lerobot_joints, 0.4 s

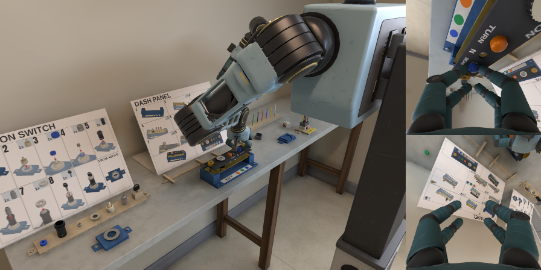R joints 57 47 -55 111 62 -75 -70, 543 -129 1161, 45 31 -84, -57 82 0, 40, tips 19 -28 131, 19 28 131, -19 28 131, -19 -28 131. L joints 45 13 -87 83 37 -44 -72, 434 -116 913, 28 -50 -82, 87 50 -1, 15, tips 18 16 131, 19 -16 131, -19 -10 129, -19 10 129. Torso joints 876. Base. Camera -204 710 1454, 65 -63 -44, -69 -72 1
{"right_j1.pos": 57.4, "right_j2.pos": 47.2, "right_j3.pos": -54.8, "right_j4.pos": 111.3, "right_j5.pos": 61.8, "right_j6.pos": -75.3, "right_j7.pos": -70.4, "right_grip.pos": 36, "right_thumb_x.pos": 18.6, "right_thumb_y.pos": -28.2, "right_thumb_z.pos": 131.5, "right_index_x.pos": 18.6, "right_index_y.pos": 28.4, "right_index_z.pos": 130.8, "right_middle_x.pos": -18.6, "right_middle_y.pos": 28.2, "right_middle_z.pos": 131.1, "right_ring_x.pos": -18.6, "right_ring_y.pos": -27.7, "right_ring_z.pos": 130.7, "left_j1.pos": 45.1, "left_j2.pos": 13.2, "left_j3.pos": -86.7, "left_j4.pos": 83.2, "left_j5.pos": 36.6, "left_j6.pos": -44.3, "left_j7.pos": -71.6, "left_grip.pos": 14, "left_thumb_x.pos": 18.2, "left_thumb_y.pos": 15.7, "left_thumb_z.pos": 131.3, "left_index_x.pos": 18.6, "left_index_y.pos": -15.7, "left_index_z.pos": 131.3, "left_middle_x.pos": -18.6, "left_middle_y.pos": -9.9, "left_middle_z.pos": 129.3, "left_ring_x.pos": -18.6, "left_ring_y.pos": 9.7, "left_ring_z.pos": 129.4, "t1.pos": 876.5, "forward.pos": 0.0, "left.pos": 0.0, "turn_left.pos": 0.0}

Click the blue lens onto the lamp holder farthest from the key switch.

{"right_j1.pos": 57.4, "right_j2.pos": 47.2, "right_j3.pos": -54.8, "right_j4.pos": 111.2, "right_j5.pos": 61.8, "right_j6.pos": -75.3, "right_j7.pos": -70.4, "right_grip.pos": 36, "right_thumb_x.pos": 18.7, "right_thumb_y.pos": -28.7, "right_thumb_z.pos": 131.5, "right_index_x.pos": 18.6, "right_index_y.pos": 29.0, "right_index_z.pos": 131.2, "right_middle_x.pos": -18.6, "right_middle_y.pos": 28.5, "right_middle_z.pos": 130.4, "right_ring_x.pos": -18.6, "right_ring_y.pos": -28.0, "right_ring_z.pos": 130.8, "left_j1.pos": 45.1, "left_j2.pos": 13.2, "left_j3.pos": -86.7, "left_j4.pos": 83.1, "left_j5.pos": 36.6, "left_j6.pos": -44.2, "left_j7.pos": -71.7, "left_grip.pos": 22, "left_thumb_x.pos": 18.2, "left_thumb_y.pos": 19.2, "left_thumb_z.pos": 131.3, "left_index_x.pos": 18.6, "left_index_y.pos": -20.6, "left_index_z.pos": 131.2, "left_middle_x.pos": -18.6, "left_middle_y.pos": -14.5, "left_middle_z.pos": 129.3, "left_ring_x.pos": -18.6, "left_ring_y.pos": 14.3, "left_ring_z.pos": 129.4, "t1.pos": 876.5, "forward.pos": 0.0, "left.pos": 0.0, "turn_left.pos": 0.0}
